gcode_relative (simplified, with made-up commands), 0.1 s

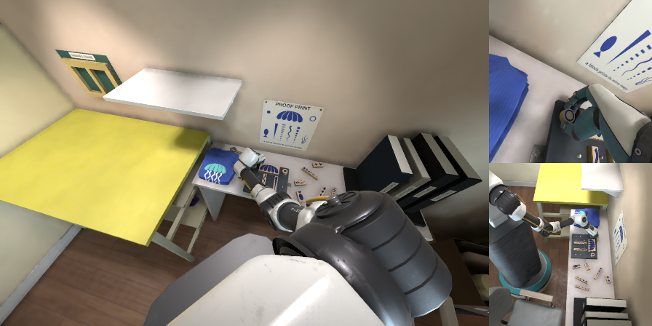R 508 -429 38, 2 -1 -100, 45 -89 2, 22, tips 16 28 124, 24 64 125, 6 65 125, -10 43 56, -22 41 51. Base. Head -34 52. Camera 57 -46 806, 51 -35 -79, -57 -82 0

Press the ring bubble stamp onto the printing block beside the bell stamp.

G91 G1 X-1.4 Y0.0 Z-5.2 A0.0 B0.0 C0.0 S6.6
M100 (thumb) 0.1 1.6 -1.0
M100 (index) -0.2 -1.3 -0.8
M100 (middle) 0.1 -1.6 -1.0
